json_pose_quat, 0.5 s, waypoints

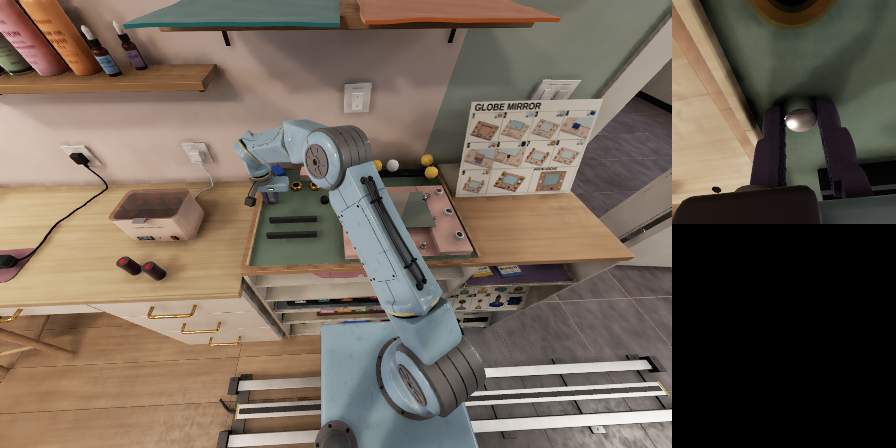R 563 386 25, 0 1 -100, -1 -100 -1, 21. Base. Camera 15 181 577, 62 -3 -79, -4 -100 0
{"arm": {"position": [0.563, 0.386, 0.025], "rotation": [0.004, -1.000, 0.003, 0.002], "gripper": 0.021}, "base": [0.000, 0.000, 0.000]}

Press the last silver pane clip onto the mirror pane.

{"arm": {"position": [0.558, 0.368, 0.048], "rotation": [0.003, -1.000, -0.001, -0.002], "gripper": 0.000}}
